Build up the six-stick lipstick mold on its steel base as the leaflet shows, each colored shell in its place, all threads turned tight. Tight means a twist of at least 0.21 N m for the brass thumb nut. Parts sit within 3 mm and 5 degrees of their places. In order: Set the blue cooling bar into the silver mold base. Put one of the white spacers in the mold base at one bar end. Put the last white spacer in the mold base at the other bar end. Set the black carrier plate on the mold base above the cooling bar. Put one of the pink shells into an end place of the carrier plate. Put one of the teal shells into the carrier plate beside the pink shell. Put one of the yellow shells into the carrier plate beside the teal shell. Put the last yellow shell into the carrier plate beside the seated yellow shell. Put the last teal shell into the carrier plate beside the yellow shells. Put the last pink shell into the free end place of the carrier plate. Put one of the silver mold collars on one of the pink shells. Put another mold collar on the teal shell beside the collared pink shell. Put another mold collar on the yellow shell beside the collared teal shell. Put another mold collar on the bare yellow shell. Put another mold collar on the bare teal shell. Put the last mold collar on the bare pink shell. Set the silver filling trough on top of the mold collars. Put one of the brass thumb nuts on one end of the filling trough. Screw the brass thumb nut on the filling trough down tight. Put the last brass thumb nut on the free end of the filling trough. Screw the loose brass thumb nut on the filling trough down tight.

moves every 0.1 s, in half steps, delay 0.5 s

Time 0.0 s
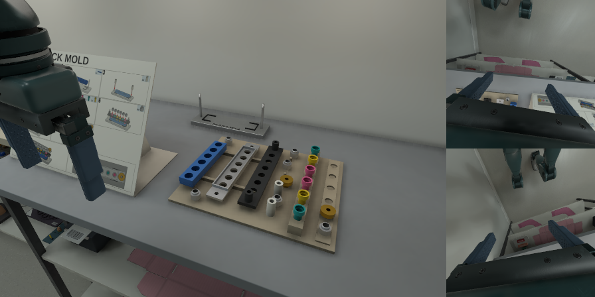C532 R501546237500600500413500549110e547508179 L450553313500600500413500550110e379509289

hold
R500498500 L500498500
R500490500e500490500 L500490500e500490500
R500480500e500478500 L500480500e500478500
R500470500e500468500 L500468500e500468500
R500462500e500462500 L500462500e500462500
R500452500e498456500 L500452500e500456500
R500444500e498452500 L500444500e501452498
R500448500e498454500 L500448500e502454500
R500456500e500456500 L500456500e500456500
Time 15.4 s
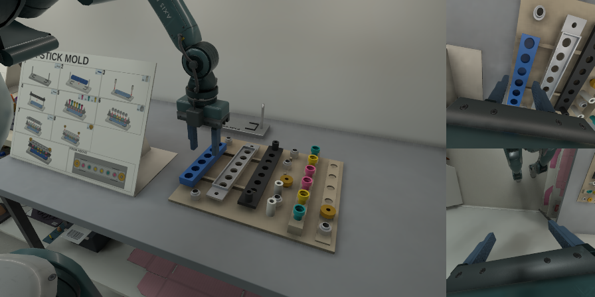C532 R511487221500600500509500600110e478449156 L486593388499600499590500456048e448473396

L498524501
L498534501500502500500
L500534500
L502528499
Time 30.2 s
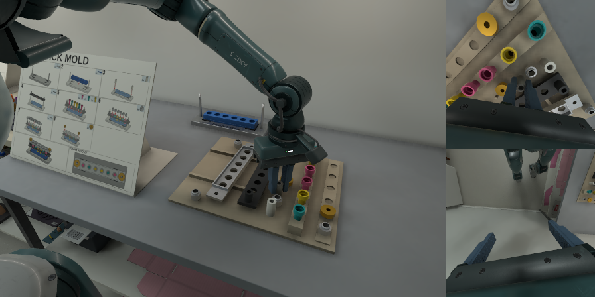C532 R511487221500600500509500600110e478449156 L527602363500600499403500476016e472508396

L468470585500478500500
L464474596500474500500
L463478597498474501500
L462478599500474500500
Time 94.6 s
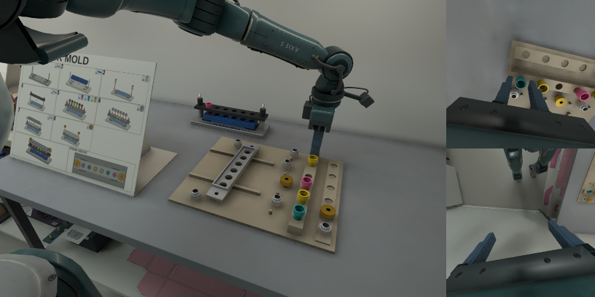C532 R511487221500600500509500600110e478450156 L556597393500600499459499409029e486514390

hold
L500496500
L500486500
L500474500
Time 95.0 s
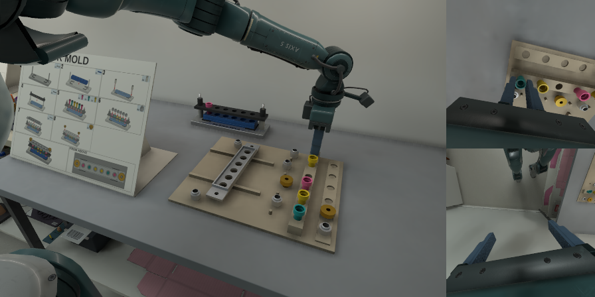C532 R511487221500600500509500600110e478449156 L556597394500600499459499409021e486514390

L500464500
L485462510
L457464530
L429472546
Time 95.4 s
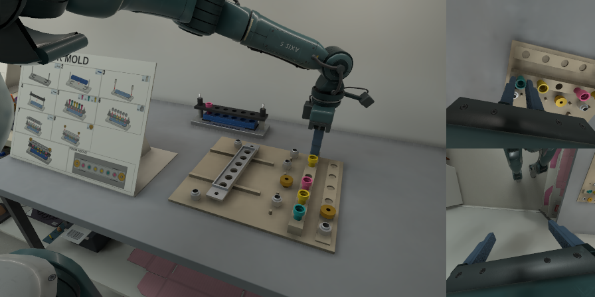C532 R511487221500600500509500600110e478450156 L556597393500600499459499409021e486514390

L418480555
L414486559
L415490558
L416490560
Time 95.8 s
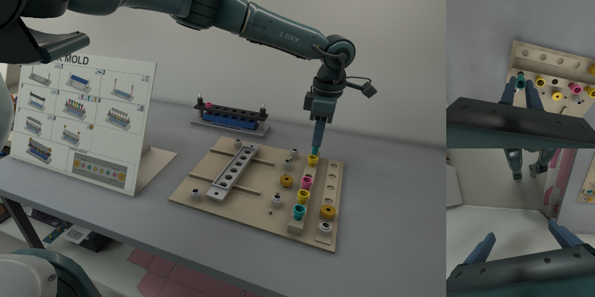C532 R512487221500600500509500600110e478450156 L554589395500600500459500409021e481509393

L416490564
L420490567
L425492569
L427492572
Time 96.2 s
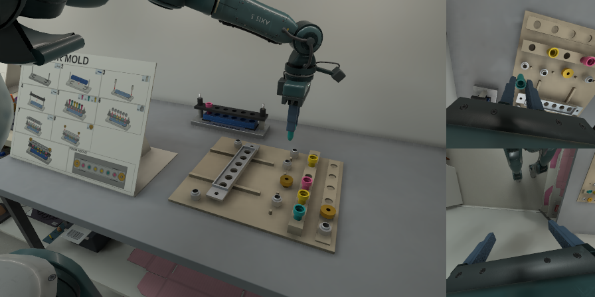C532 R511487221500600500509500600110e478450156 L540585405500600499459500409021e470502398

L429492576
L430490578e479490500
L434490576
L442492569
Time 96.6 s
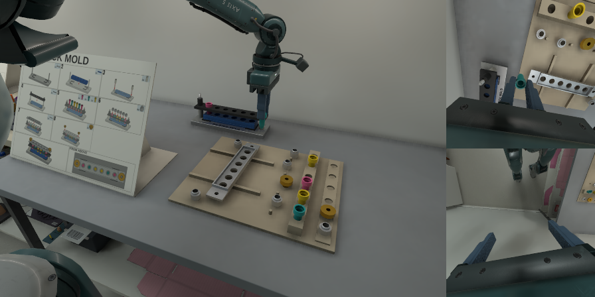C532 R511487221500600500509500600110e478450156 L523583419500600499459500409021e459492399

L449496563
L457498552
L466502543
L474504532
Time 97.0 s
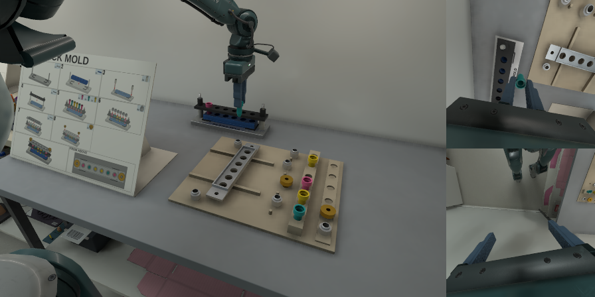C532 R511487221500600500509500600110e478450156 L508582434500600499459499409021e454488399

L483508520
L492508511
hold
L498502501
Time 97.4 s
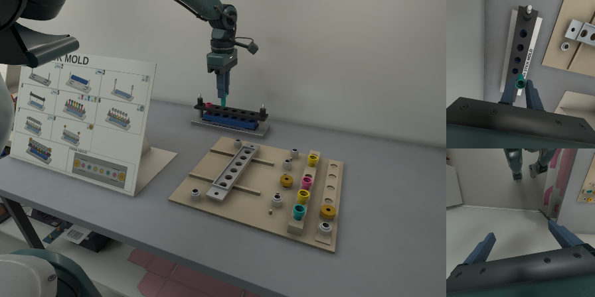C532 R511487221500600500509500600110e478450156 L497580449500600499459499409021e454489399

hold
hold
hold
L500508500
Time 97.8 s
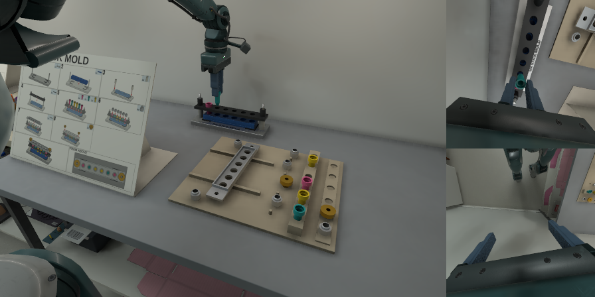C532 R511487221500600500509500600110e478450156 L494582453500600499459500409021e455491399

L500516500
L500528500
L500534500
L500536500
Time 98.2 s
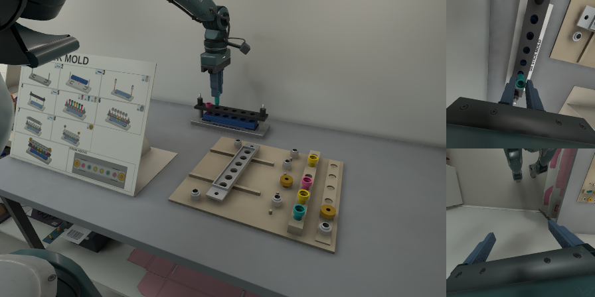C532 R511487221500600500509500600110e478450156 L494582453500600499459500409021e455491399

L500532500
L498526501
L500518500
L500510500
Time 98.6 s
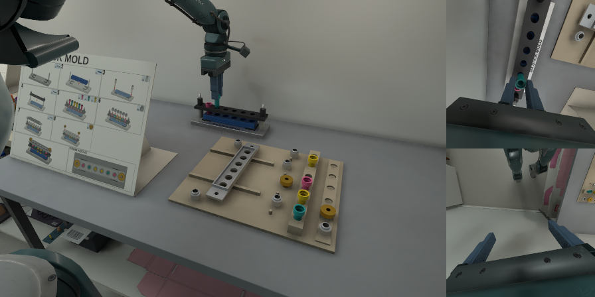C532 R511487221500600500509500600110e478450156 L493586453500600499459499409021e458493399

hold
hold
hold
L500502500500500500513
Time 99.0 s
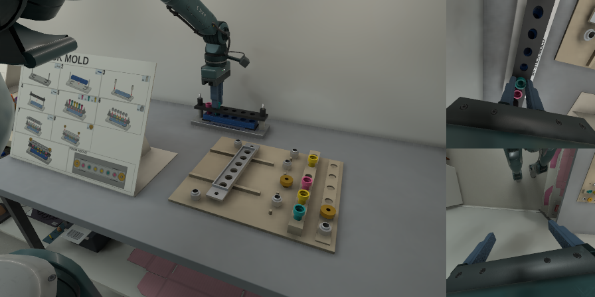C532 R511487221500600500509500600110e478450156 L493592453500600499459499409021e460496399

hold
hold
hold
L500492500
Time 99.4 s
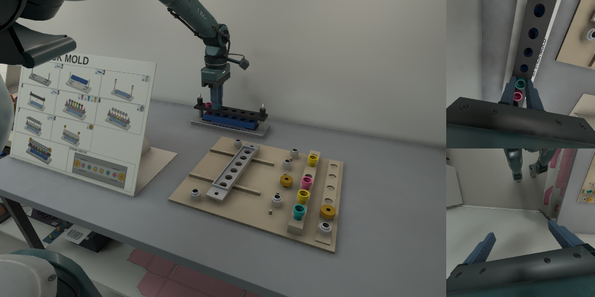C532 R511487221500600500509500600110e478450156 L493593453500600500459500409021e461497399

L500482500
L510474488
L530476466
L550482444
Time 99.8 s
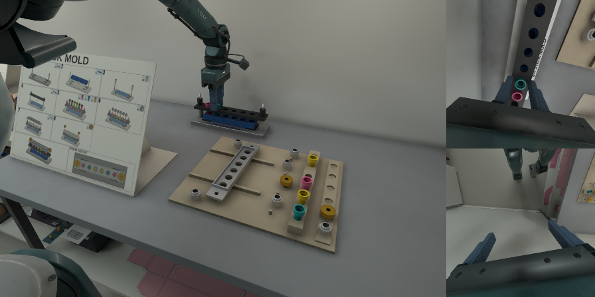C532 R511487221500600500509500600110e478450156 L493593453500600500459500409034e461497399

L564492428
L569500421
L572504417
L571506415498500501500
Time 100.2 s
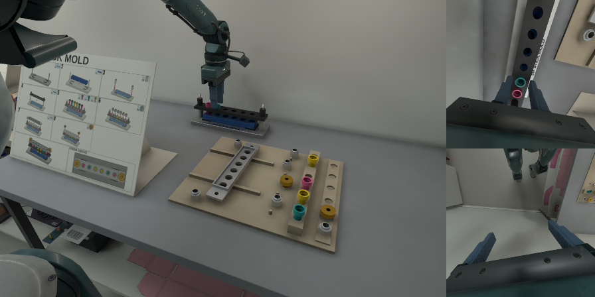C532 R511487221500600500509500600110e478450156 L495590451500600500459500409034e458493399

L572506417
L572506417
L572506417
L572506417
